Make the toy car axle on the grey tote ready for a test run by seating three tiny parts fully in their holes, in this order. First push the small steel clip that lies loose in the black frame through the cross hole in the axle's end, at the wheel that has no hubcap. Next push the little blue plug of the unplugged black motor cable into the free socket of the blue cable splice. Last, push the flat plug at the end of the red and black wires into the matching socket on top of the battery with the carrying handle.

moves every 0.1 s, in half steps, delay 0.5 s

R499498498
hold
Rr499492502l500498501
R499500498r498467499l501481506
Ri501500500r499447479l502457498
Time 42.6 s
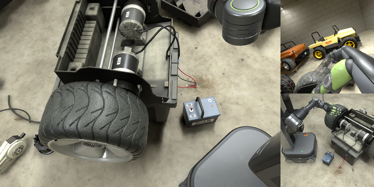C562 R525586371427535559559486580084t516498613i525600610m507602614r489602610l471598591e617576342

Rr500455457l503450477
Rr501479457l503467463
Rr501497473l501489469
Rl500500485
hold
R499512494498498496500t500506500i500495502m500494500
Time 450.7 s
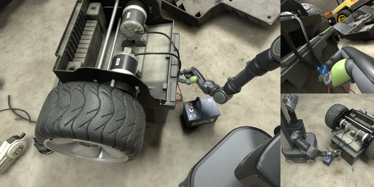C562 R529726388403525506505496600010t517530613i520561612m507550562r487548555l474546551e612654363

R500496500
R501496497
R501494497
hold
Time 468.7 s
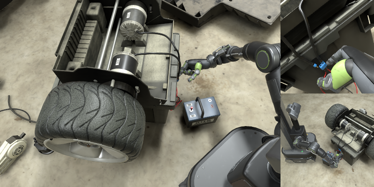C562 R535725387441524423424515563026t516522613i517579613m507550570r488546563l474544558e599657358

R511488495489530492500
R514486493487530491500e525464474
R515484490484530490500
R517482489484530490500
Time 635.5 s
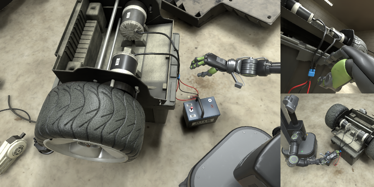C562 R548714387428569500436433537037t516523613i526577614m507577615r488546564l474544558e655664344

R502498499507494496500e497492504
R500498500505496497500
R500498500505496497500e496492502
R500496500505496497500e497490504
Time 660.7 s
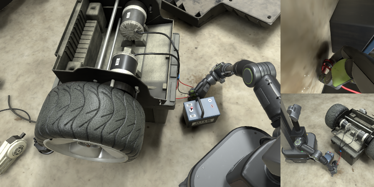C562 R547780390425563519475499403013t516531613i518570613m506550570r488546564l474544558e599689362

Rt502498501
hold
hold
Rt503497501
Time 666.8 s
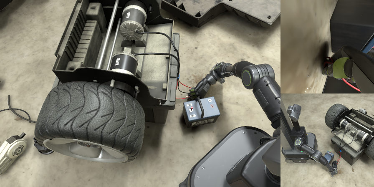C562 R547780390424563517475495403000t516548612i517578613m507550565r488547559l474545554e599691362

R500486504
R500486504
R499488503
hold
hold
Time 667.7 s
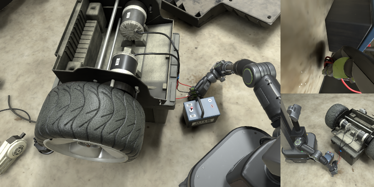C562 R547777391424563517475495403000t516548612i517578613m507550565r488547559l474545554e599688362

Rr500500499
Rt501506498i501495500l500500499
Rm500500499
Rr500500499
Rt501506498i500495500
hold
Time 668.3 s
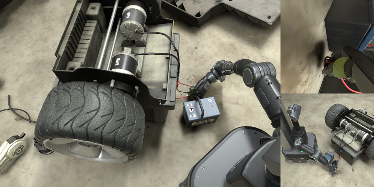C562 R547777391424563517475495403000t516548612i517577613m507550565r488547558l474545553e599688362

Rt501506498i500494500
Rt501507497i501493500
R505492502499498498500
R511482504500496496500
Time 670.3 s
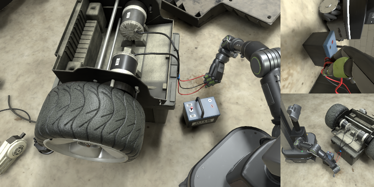C562 R566747393440580499503501400000t515547612i518572613m507550562r488548556l474545551e597663358

hold
hold
hold
R504498489502498495500
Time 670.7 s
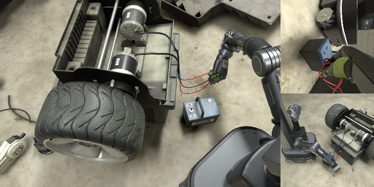C562 R569743392443582496507500400000t515545613i518572613m507551561r488548555l474546551e597661358

R511496477503496487500e479476486
R517494467503494480500e463468476
R522494460502492477500e459468472
R523496457503492476500e454470467
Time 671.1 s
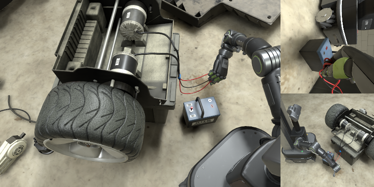C562 R569743392443582496507500400000t515545613i518572613m507551562r488548556l474545552e597661358

R524496454503492474500m500499501e450474463
R522498455504492473500e451478460
R519502457503492471500
R517508458504496469500
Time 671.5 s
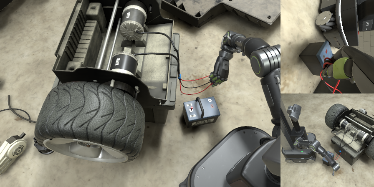C562 R571742388451587496510501401000t515545613i518572613m507551562r488548556l474545552e591655353

R514512461504498469500
R512512467503500471500
R507510474503500476500
R504504485
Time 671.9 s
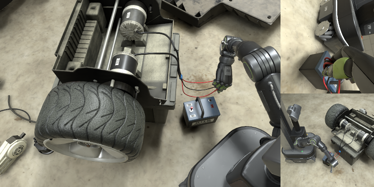C562 R576742379467594496516501401000t515545613i518572613m507550563r488548556l474545552e582650346

hold
R500498500
hold
hold
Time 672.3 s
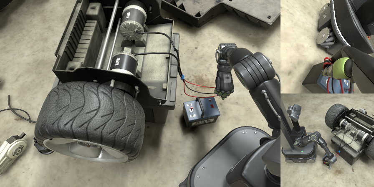C562 R580745372487599498517500401000t515545613i518572613m507550563r488548556l474545552e574650340

R496506496
R492514493
R490520489499498498500
R490518489
R489516492
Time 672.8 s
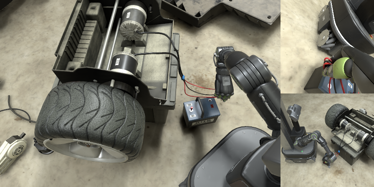C562 R580746370491600499517500401000t515545613i518572613m507550563r488548556l474545552e574650339

R493512495
hold
R499500498
hold
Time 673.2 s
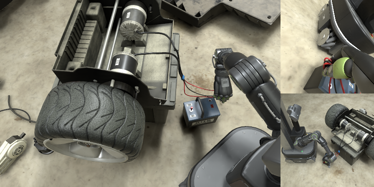C562 R579749369491600498518500402000t515545613i518572613m507550563r488548556l474545552e572652339

hold
hold
R496498500
R493498499503502501500
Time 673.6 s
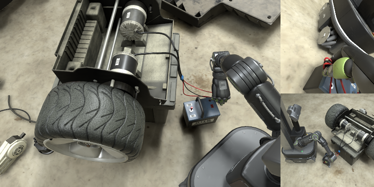C562 R577751368492600498518500402000t515545613i518573613m507550563r488548556l474545552e572653339

R493500499
hold
R499498498
hold
hold
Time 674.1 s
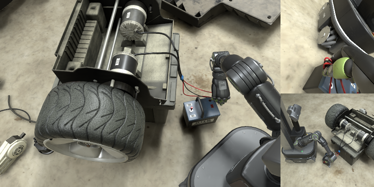C562 R577751368491600499517500402000t515545613i518573613m507550563r488548556l474545552e572653339

hold
R497498499499498498500
R495498498
hold
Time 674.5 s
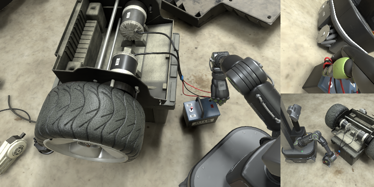C562 R576751368491600499517501401000t515545613i518573613m507550563r488548556l474545552e571652339

hold
hold
hold
hold
R496500500499500503500
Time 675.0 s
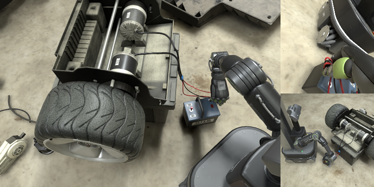C562 R576751368492600499518500402000t515546613i518573613m507550563r488548556l474545552e571653338

R493500499
hold
R497498499500502500500t501512496i500493499
Rt502513495i501492499m500501499
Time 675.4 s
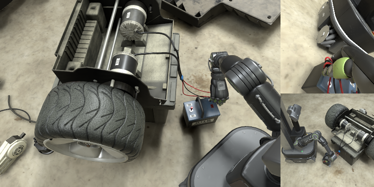C562 R576751368492600499518500402000t516546613i518573613m507550563r488548556l474545552e571653338

Rt502515494i501490499r500500499l500500499
Rt502516494i501489499
Rt502518493i501488499m500500499
Rt503519492i502487498
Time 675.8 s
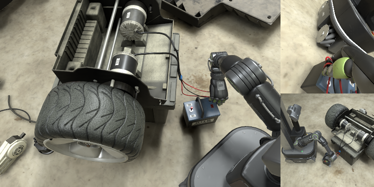C562 R575751368491600498518500402000t516545613i518573613m507550563r488548556l474545552e571653339

hold
Ri501486498
hold
R499498498499500503500
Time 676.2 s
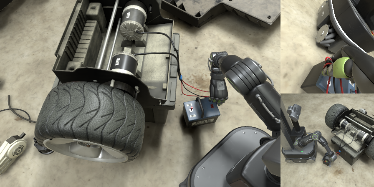C562 R575751368491600498517500401000t516545613i518572613m507551562r488548556l474545551e571653339

R496496497500498509500
R494496496500498509500
R496496497
R497496499499500503500
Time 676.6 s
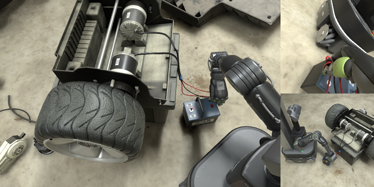C562 R575751368491600498517500401000t516548612i518574613m507551562r488548555l474545551e571653339

hold
hold
hold
hold
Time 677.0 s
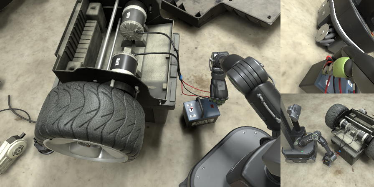C562 R574750367487599498518500402000t516548612i518575613m507551562r488548555l474545551e572652339

hold
hold
R498498501499502507500
R496498502499502512500
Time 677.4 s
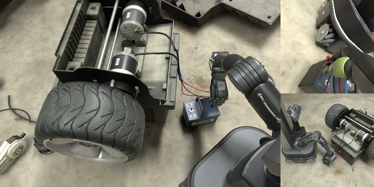C562 R574750367486599497518500402000t516548612i518575613m507551562r488548555l474545551e572652339

R496498502499502516500
R496498500498500514500
R498498501498500510500
R500498500t501506498i500498500
Rt500502499i500501500
Ri500499500m500499501
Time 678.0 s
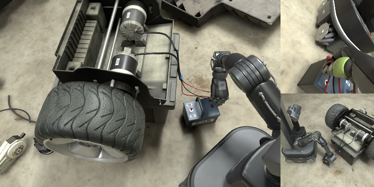C562 R574750367482598497517500402000t516548612i518575613m507551562r488548555l474545551e574651340

Ri500499500r500500501l500500501
hold
hold
Rm500500501
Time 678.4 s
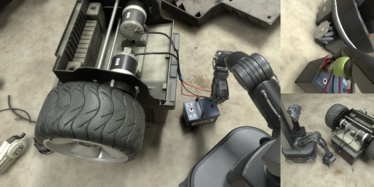C562 R573750367476597496517500402000t517553610i519566613m507551561r488548555l474545551e576651341

R500498500499500503500
R502498499499500507500
R502498499499500512500
R502498499498500514500
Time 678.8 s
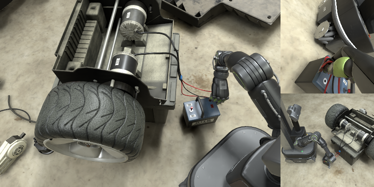C562 R573750367476597496517500401000t517553610i519567613m507550562r488548556l474545552e576651341

R500498500498500514500
R500498500497500513500
R500498500498500510500
hold
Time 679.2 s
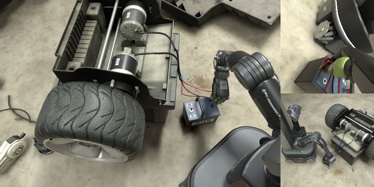C562 R573750367472596495517500401000t517553610i519567613m506550562r488548556l474545552e577650342

hold
hold
R502494499502500495500
R502488499503500492500
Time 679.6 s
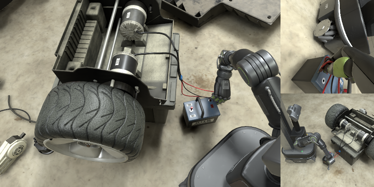C562 R573750367463593494517500401000t517553610i519567613m506550562r488548556l474545552e580650344

R499484498504500489500e494490488
R499486498502500490500
R499492498501500493500
hold
R500498500
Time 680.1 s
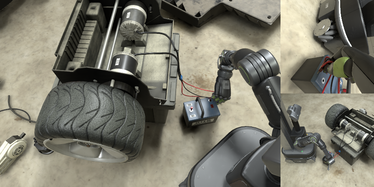C562 R573750367464593494517500401000t517553610i519567613m506550562r488548556l474545552e580650344

hold
hold
R498494496500500496500
R496490493501500493500
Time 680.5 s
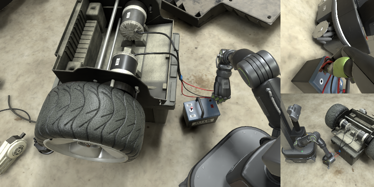C562 R574748367470595495517500401000t517553610i519567613m506550562r488548556l474545552e579648342

R495488491502498490500
R496488493502498490500
R495490494502500490500
R496492496501500493500
R498496496500500496500
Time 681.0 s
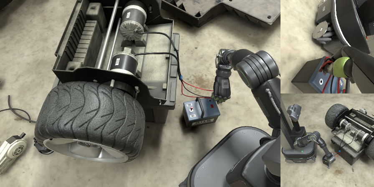C562 R573747367472596495517500401000t517553610i519567613m506550562r488548556l474545552e578648341

hold
hold
R500498500
hold
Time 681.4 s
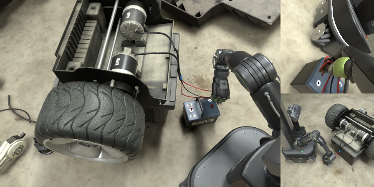C562 R573745366478597496518500402000t517553610i519567613m506550562r488548556l474545552e576647338

hold
R496498497498500496500
R492498497493500490500
R487500496488500486500
R484502495482498482500
R482502496481498480500m500500502
R482502496481500480500
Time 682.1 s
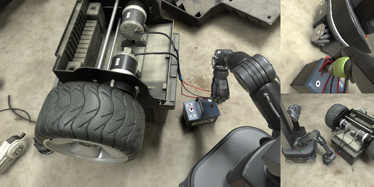C562 R573745365480598496518499402000t517553610i519567613m506550562r488548556l474545552e575647338

R481500494482500482500
R481500494482500482500
R485500496485498483500
R489502496489498488500
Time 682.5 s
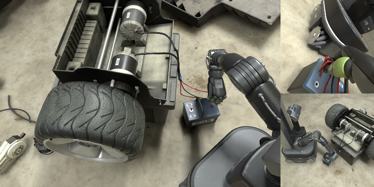C562 R570745364491598485518487403000t517553610i519567613m506550562r488548556l474545552e571653340

R495500498495500494500
hold
hold
hold
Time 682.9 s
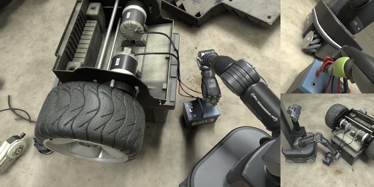C562 R567745363502597474516474405000t517553610i519567613m506551562r488548556l474545552e569659342

hold
R498502496
R497506495
hold
R499502498
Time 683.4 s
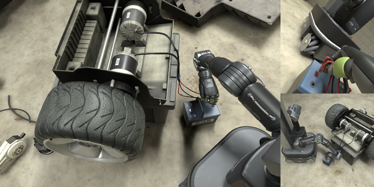C562 R566746363506595471515470406000t517553610i519567613m506551562r488548556l474545552e569663343

hold
hold
hold
R500500500
R500502500
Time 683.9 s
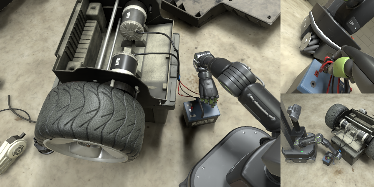C562 R566747362506595471515470406000t517553610i519567613m506551562r488548556l474545552e568663343

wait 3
R500500500
R500502500
hold
hold
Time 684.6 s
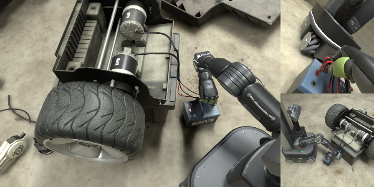C562 R566747362506595471515470406000t517553610i519567613m506551562r488548556l474545552e568664343

hold
R499500498
R499502498
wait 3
R500500500
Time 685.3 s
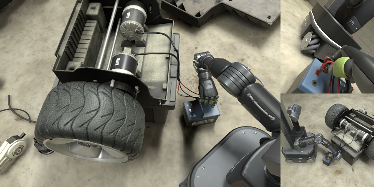C562 R566748362506595471515470406000t517553610i519567613m506551562r488548556l474545552e568664343

R500502500
hold
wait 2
R500500500
R500502500
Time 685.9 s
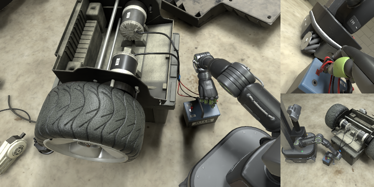C562 R566748362506595471515470406000t517553610i519567613m506551562r488548556l474545552e568664343

hold
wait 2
R501500497
R502500495
R502500495
